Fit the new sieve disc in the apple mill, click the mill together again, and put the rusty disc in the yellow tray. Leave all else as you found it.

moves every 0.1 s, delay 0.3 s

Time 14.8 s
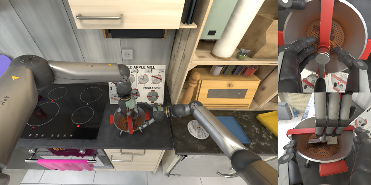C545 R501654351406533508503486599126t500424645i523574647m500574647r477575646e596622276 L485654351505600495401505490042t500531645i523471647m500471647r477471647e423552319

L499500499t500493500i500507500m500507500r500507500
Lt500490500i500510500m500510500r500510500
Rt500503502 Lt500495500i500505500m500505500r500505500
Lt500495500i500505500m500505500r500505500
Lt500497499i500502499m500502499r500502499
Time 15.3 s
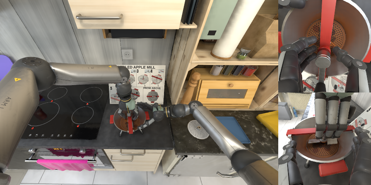C545 R501654351406533508503486599126t500424644i523574647m500574647r477574647e596622276 L485657351506600495401505489034t500527645i523475647m500475647r477475647e423554319

Lt500492497i500504498m500505498r500504498
Lt500488495i500506497m500507497r500506497
Lt500488495i500506498r500506498
Li500506498m500507498r500506498
Rr500497501 Lt500488496i500507498r500507498
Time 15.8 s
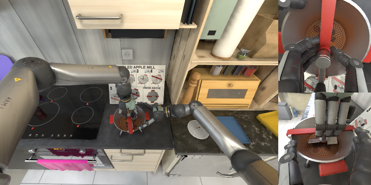C545 R501654351406533508503486599126t500424645i523574647m500574647r477574647e596622276 L485657351506600494401505489020t500519644i523482646m500482646r477482646e423554319

Rt500503501 Lm500507498
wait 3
L499495500500500499500
R499505498501500499500 L499491500
L499489499501500498500
L499488499
Rr500497501 L498494498500500499500
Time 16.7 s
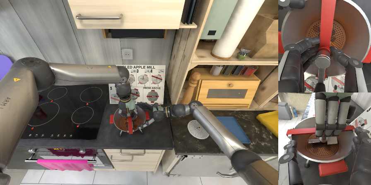C545 R501654351406533508503486599126t500424645i523574647m500574647r477574646e596622276 L485657351507600494401506489018t500518644i523482646m500482646r477482646e422554319

hold
Rt500503501 L499498500
hold
Lt500490496
R501501498 L500493499
